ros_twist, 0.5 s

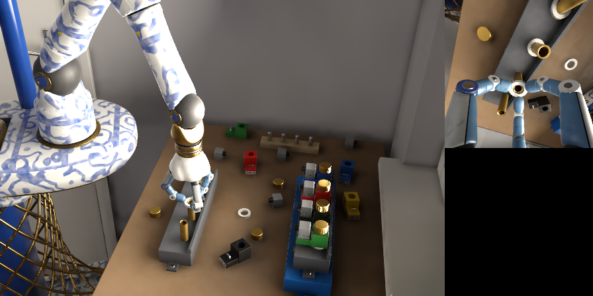R 353 -241 910, 1 0 -100, 95 -32 1, 26, tips 0 -22 132, 17 10 132, -18 10 133. Base. Camera 299 -1220 1758, 10 81 -58, 99 -13 0

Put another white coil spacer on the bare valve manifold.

twist: {linear: {x: 0.001, y: 0.001, z: -0.074}, angular: {x: 0.00, y: 0.00, z: 0.00}}
gripper: {position: 0.011}
thumb: {thumb_x: 0.000, thumb_y: 0.000, thumb_z: 0.000}
index: {index_x: 0.000, index_y: 0.000, index_z: 0.000}
middle: {middle_x: 0.000, middle_y: 0.000, middle_z: 0.000}
cmd_vel: {linear: {x: 0.000, y: 0.000}, angular: {z: 0.000}}
